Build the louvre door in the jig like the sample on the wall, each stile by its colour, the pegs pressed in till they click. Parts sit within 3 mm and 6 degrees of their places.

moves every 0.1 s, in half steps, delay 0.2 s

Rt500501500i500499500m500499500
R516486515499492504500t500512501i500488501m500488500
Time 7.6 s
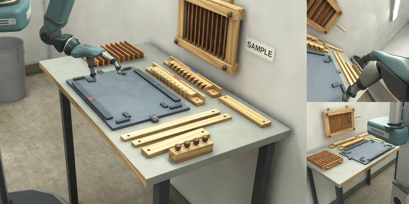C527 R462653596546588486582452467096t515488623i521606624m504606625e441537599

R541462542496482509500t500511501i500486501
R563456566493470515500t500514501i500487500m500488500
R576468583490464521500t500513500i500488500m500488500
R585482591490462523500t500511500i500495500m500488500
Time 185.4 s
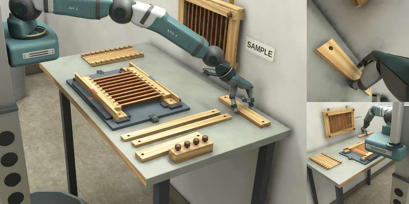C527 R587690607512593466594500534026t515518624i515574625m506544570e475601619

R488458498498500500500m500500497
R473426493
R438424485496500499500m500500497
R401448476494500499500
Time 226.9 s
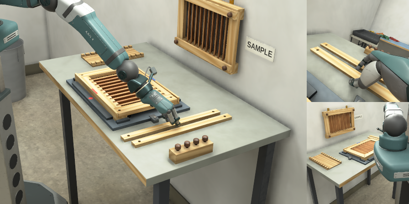C527 R520690579537590521561494421018t515524625i515570625m507543574e417592618

Rt500502500i500499500
Rt500505499i500495499m500500499
Rt500509498i501491498m500500497
hold
Rt500504499i501495499m500500497
Rt500503499i500497499m500500497
Rm500500497
Rt500504499m500500497
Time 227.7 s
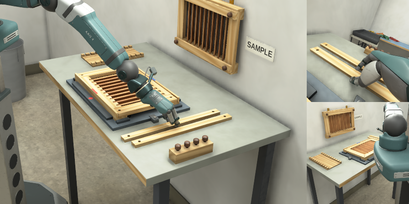C527 R520690579537590521561494421013t515527625i515568625m507544571e417592618

hold
R500492502498498500500
R496460513
R490428531498496500500
R478420563498492500500i501496499
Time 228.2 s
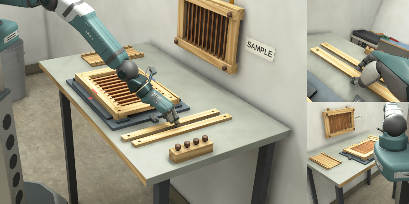C527 R520689579537591521561493421014t515527624i515568625m507544567e417591618

R467438594496486499500t501505499i501495499m500501499
R462448609496484499500t501507498i501494499m500501498
R462454609498484502500t501508498i501493499m500501497
R470464586498486502500t501508498i501492498
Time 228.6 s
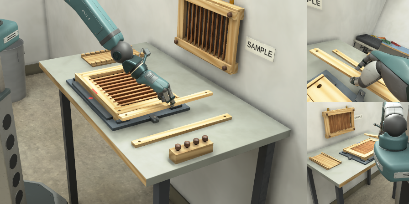C527 R515674593536591522567491426014t515527624i515568625m507544567e414573623

R481476560498490500500t500509498i501490498m500500498
R492490533t501509498
R499496514t501510498i501490498
hold
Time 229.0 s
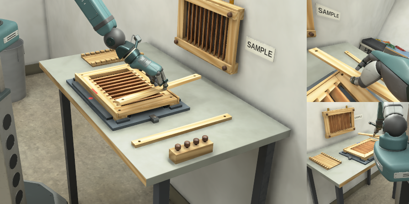C527 R509668609535591523572489432013t515528624i515567625m507545563e411559632

hold
hold
hold
B497500503
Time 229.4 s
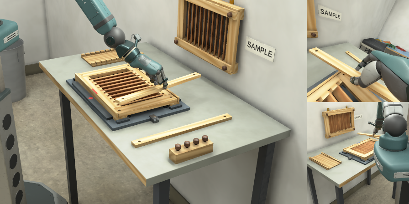C527 R509668609535591523573490432013t515528624i515567625m507545563e411559632

B489500513
B477499527
R498498498 B465499542
R498498500 B455498554
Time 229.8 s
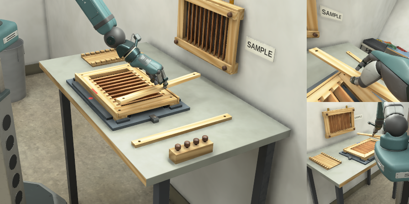C527 R509668611534591524574490434013t515528624i515567625m507545563e411559631

B446497565
R502500502500498502500 B439496574
B435495576
R500500500500500500500 B433495578
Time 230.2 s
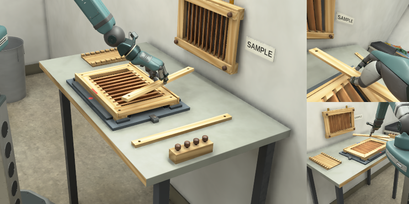C527 R509668620530591529584490446013t515528624i515567625m507545563e409559625

B434495577
B438496572
B443496566
B451497557
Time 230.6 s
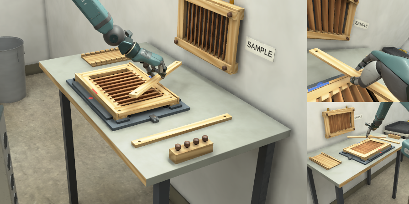C527 R506668631522591535594490467013t515528624i515567625m507545563e407559615

B461498545
R500500502 B473499531
R500500502 B485499517
R500500500 B493499507
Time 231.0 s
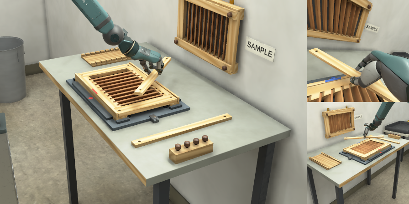C527 R503668638517591538598490481013t515528624i515567625m507545563e408559606

R500500498 B492499504
B485499507
B475499510
B466499511
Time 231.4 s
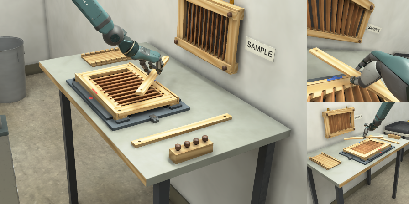C527 R503668639516591538598490484013t515528624i515567625m507545563e409559604

R500498500 B457499513
B450499516
B444499519
B439498522
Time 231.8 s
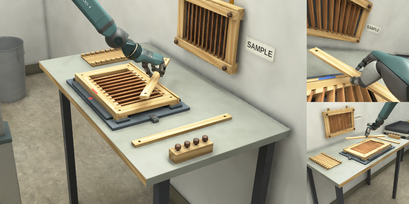C527 R506668632514591539599490488013t515528624i515567625m507545563e412559594

R500500502 B434498525
B430498526
B426498526
B425498527
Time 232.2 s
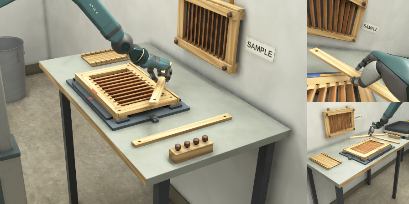C527 R511668620511591540599490495013t515528624i515567625m507545563e420559576

B425498527
B426498527
B427498527
B430498526
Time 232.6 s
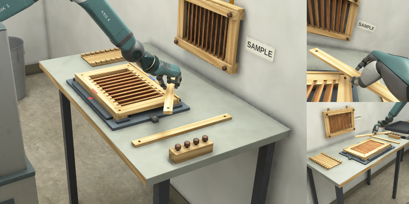C527 R520668603508591541599490504013t515528624i515567625m507545563e435559549

B433498525
B439499522
B445499519
B451499517
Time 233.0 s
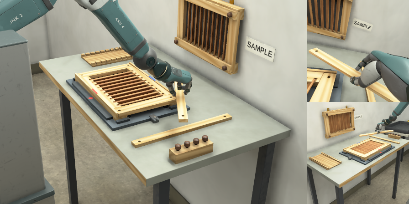C527 R528668591505591541599490511013t515528624i515567625m507545563e447559531

R500498500 B459499515
B466500511
R500500500 B475500508
B484500505
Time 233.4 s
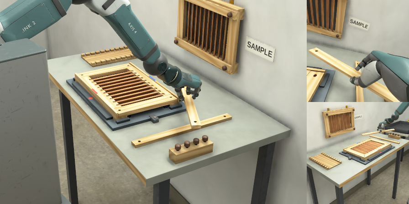C527 R533668584503591541598490515013t515528624i515567625m507545563e454559522

B493500503
hold
hold
hold
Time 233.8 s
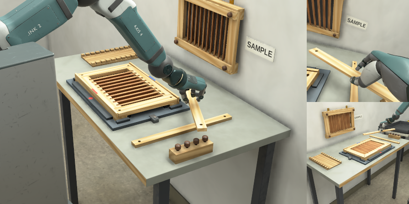C527 R536668581502591541598490516013t515528624i515567625m507545563e458559517

hold
hold
hold
hold
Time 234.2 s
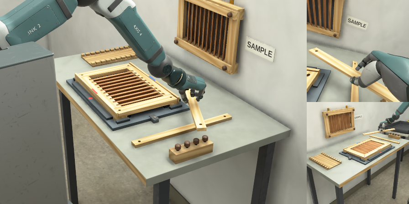C527 R536668581502591541598490516013t515528624i515567625m507545563e458559517

hold
R479486535500492498500
R460474572500486498500
R445476600499480496500
R440490605499478496500
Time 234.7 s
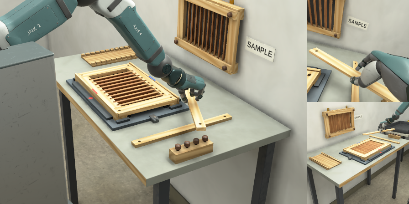C527 R535667583502591541598490518013t515528624i515567625m507545563e457559518

R437498611501478496500
R437500611500478498500
R437500611501480496500
R437498611501480496500
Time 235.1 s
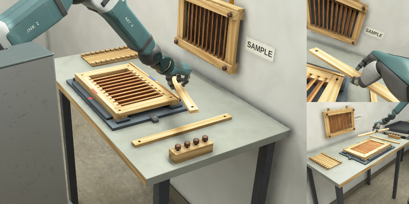C527 R523664604498591541594487532013t515528624i515567625m507545563e452560526

R437500611501480496500
R437500611501480496500
R437500611503480496500
R440502605503482496500
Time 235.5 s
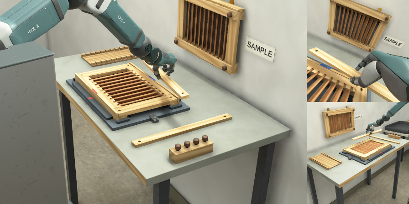C527 R511664626494591540588485546013t515528624i515567625m507545563e447567535

R452518585503486496500
R465536559502490498500
R480540531
R492530511
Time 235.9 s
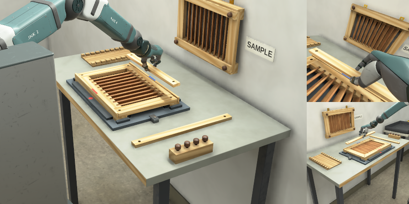C527 R499665647492591540581483556013t515528624i515567625m507545563e442578543

R498516502
hold
hold
hold
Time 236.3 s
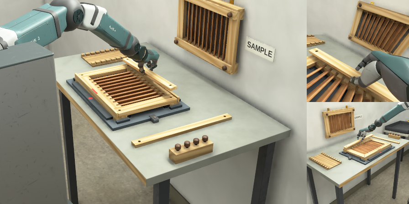C527 R497672651491591540580482558013t515528624i515567625m507545563e441585546

hold
hold
hold
R500502498498498498500
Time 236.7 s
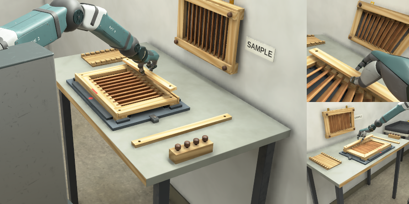C527 R496672651491591540580482558013t515528624i515567625m507545563e441585546

R502506498
R502512498t501509498i502489497
R502516500
R500518500
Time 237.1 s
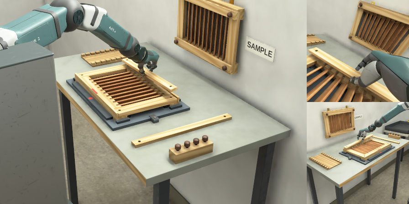C527 R497673651492591540579482559013t515528624i515567625m507545563e441586546

R500518500
R500516500
R502510500
hold
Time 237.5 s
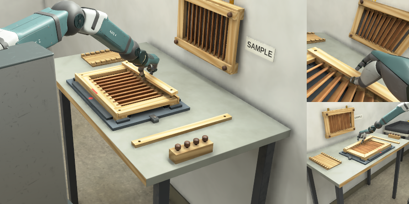C527 R497676651492591540579482559013t515528624i516567625m507545563e441589546

hold
hold
R498486500
R498474500
R498464500
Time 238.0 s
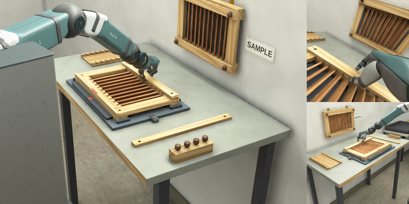C527 R497678651492591540579482558013t515528624i516567625m507545563e442590546

R498468498
R500478500
hold
hold
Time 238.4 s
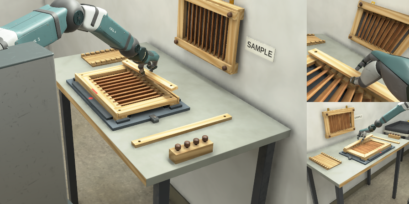C527 R497672651492591540579482558013t515528624i516567625m507545563e441585546

hold
hold
hold
hold
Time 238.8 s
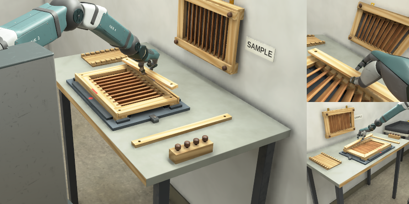C527 R497671651492591540579482559013t515528624i516567625m507545563e441585546

R500508500499502504500
R500518498499504508500
R500522498
R500518500500502502500
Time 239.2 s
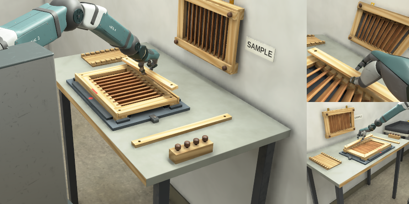C527 R497671651491591540579482558013t515528624i516567625m507545563e441585546

R500516500
R500516500
R502514500
R502510500
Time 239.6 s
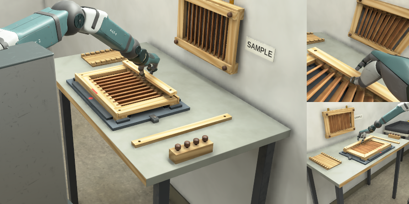C527 R497676651489591539581485557013t515528624i516567625m507545563e442588546

R500506500t502510498i501490498
hold
hold
hold
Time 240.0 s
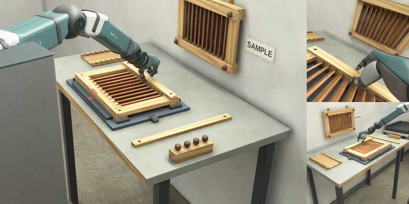C527 R497678651489591539581485557013t515527625i516567625m507545563e442591546

Rt501508498i501493498
Rt500503499i500497499
Rt500499500i500501500
Rt500497500i500503500
Rt500495500i500505500
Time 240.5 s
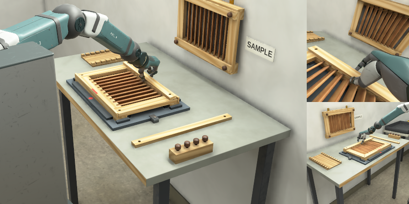C527 R497678651489591539581485557014t515527625i515568625m507545563e442591546

Rt500494500i500505500m500499505
Rt500496500i500503500m500500506
Rm500500506
R500500500m499500506
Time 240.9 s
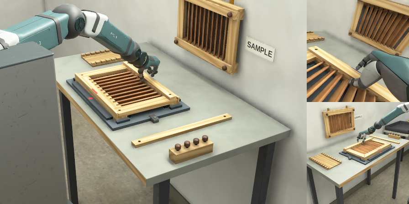C527 R497678651489591539581485557022t515521625i515573625m507544567e442591546

R504500503i500499500
R506500503m500500503
R508500503m500500502
R508500503
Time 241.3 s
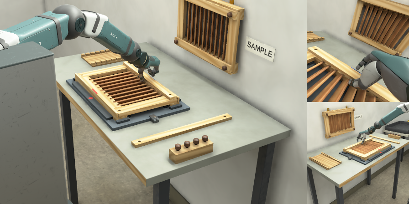C527 R497678651489591539581485557023t515521625i515573625m506544573e442591546

hold
hold
hold
R501456492
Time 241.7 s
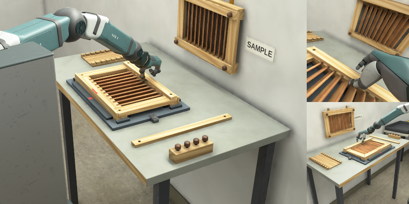C527 R499678652490591539581485557023t515520625i515573625m506544574e442593546

R510420479500504502500t500498500i500503500
R538426450500510502500
R568472419497516506500t500498500
R587498404497520506500
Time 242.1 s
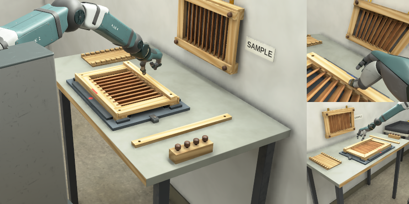C527 R500668649490591539582485555024t515520625i515574625m506544574e442585545

R591502401497522506500
R591500401497522506500
R592500399497522506500
R592502399497522506500
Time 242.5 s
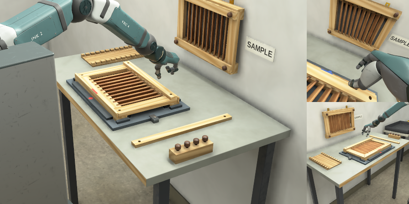C527 R517667630492592539590489543026t515518625i515575625m506544574e448576538

R592504399497522506500
R592502399499522506500
R592500399499522506500
R592500399499522506500
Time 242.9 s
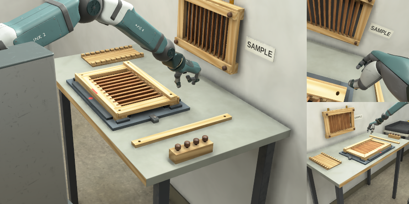C527 R535667610495592539596494529026t515518625i515575625m506544574e456574529

R592502399499522506500
R590502398499522506500
R587502404499522504500
R569500423500516502500
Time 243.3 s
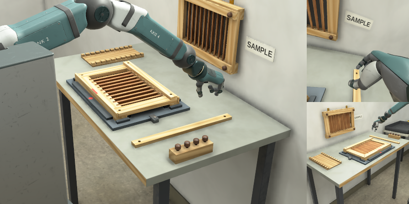C527 R554668590497592539599498513026t515518625i515575625m506544574e464575521

R546500447500510502500
R523498472500506502500
hold
hold
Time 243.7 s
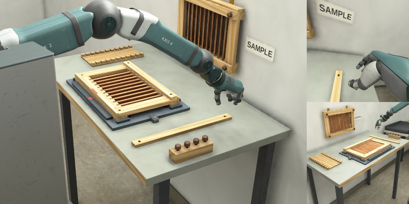C527 R566668576499592539600500503026t515518625i515576625m506544574e469579514

hold
hold
B505500498
B513500495
B524500490
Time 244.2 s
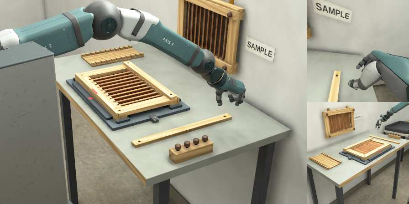C527 R567668575499592539600501502026t515518625i515576625m506544574e470579514

B533500486
B543499483
B551499479
R500500500 B558499477
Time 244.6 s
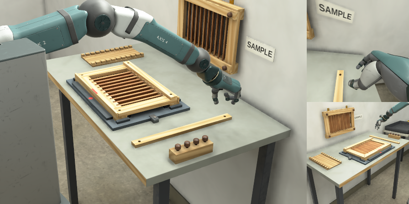C527 R563668579500592539600501499026t515518625i515576625m506544574e466579519

B563499476
B568498473
R500500498 B571498471
B573498471
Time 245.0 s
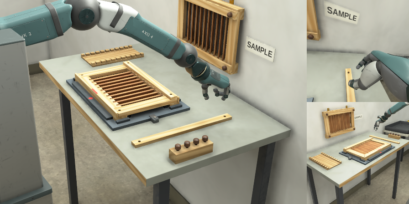C527 R555668588503592539600501491026t515518625i515576625m506544574e452580537

B574498472
B573498472
B570498473
B566498474
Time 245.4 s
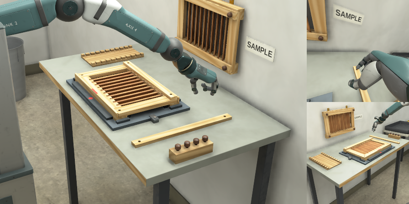C527 R546668599506592538599501483026t515518625i515576625m506544574e439580556

B560498476
B554499479
B546499483
R500500500 B539499486
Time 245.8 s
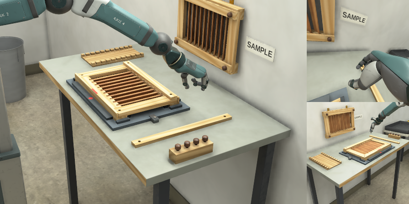C527 R540668607509592538597501477026t515518625i515576625m506544574e432580570

B529499489
B519500494
B509500497
B507500493
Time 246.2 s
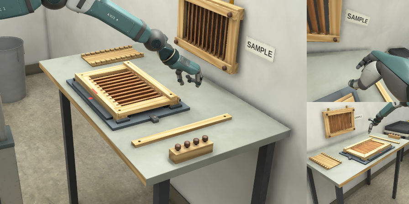C527 R536668614510592537596501473026t515518625i515576625m506544574e426579581

B513500482
R500500500 B526499468
B538498455
R500500502 B549497444
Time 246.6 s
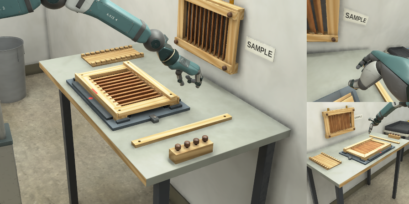C527 R536668611511592537595501470026t515518625i515576625m506544574e425579584

R500500498 B557497435
B563496429
B567495423
R500500500 B568495421
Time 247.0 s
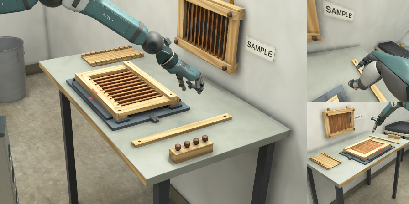C527 R537668599517592535589501454026t515518625i515576625m506544574e423580589

B567495423
B564496427
B559496432
B551497441
